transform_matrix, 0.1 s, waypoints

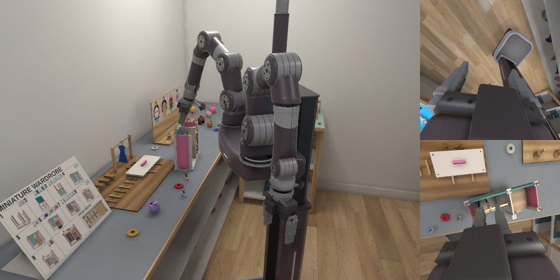R 268 -539 280, 25 -30 -92, -37 -91 19, 24. L 44 374 212, 0 -1 -100, 33 -94 1, 94. Base. Camera 388 1180 867, -15 -91 -38, -99 16 -1
right matrix: 0.898 -0.365 0.246 0.268 -0.289 -0.910 -0.296 -0.539 0.332 0.194 -0.923 0.280; gripper: 0.024
left matrix: 0.943 0.334 0.002 0.044 0.334 -0.943 -0.006 0.374 0.000 0.006 -1.000 0.212; gripper: 0.094
base: 0.000 0.000 0.000

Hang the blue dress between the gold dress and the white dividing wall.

right matrix: 0.899 -0.345 0.270 0.299 -0.273 -0.923 -0.271 -0.544 0.343 0.170 -0.924 0.278
left matrix: 0.943 0.334 0.002 0.043 0.334 -0.943 -0.006 0.375 -0.001 0.006 -1.000 0.212
